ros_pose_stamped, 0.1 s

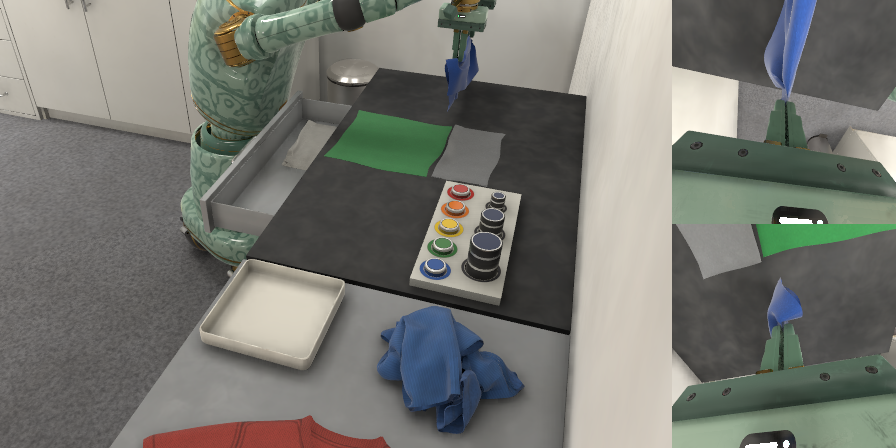R 701 -91 932, 0 -1 -100, -100 -1 0, 3. L 700 83 931, 0 1 -100, -100 0 0, 1. Base. Camera 917 -1603 1553, -27 75 -61, 94 34 0
right_pose: {position: {x: 0.7008, y: -0.0914, z: 0.9322}, orientation: {x: 0.710, y: -0.704, z: 0.005, w: 0.005}}
right_gripper: {position: 0.0026}
left_pose: {position: {x: 0.7001, y: 0.0827, z: 0.9310}, orientation: {x: -0.708, y: 0.706, z: 0.002, w: 0.003}}
left_gripper: {position: 0.0013}
base: {forward: 0.0000, left: 0.0000, turn_left: 0.000}

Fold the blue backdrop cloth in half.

right_pose: {position: {x: 0.6986, y: -0.0914, z: 0.9323}, orientation: {x: 0.710, y: -0.704, z: 0.005, w: 0.005}}
right_gripper: {position: 0.0000}
left_pose: {position: {x: 0.6980, y: 0.0823, z: 0.9316}, orientation: {x: -0.708, y: 0.706, z: 0.002, w: 0.003}}
left_gripper: {position: 0.0000}
base: {forward: 0.0000, left: 0.0001, turn_left: 0.000}
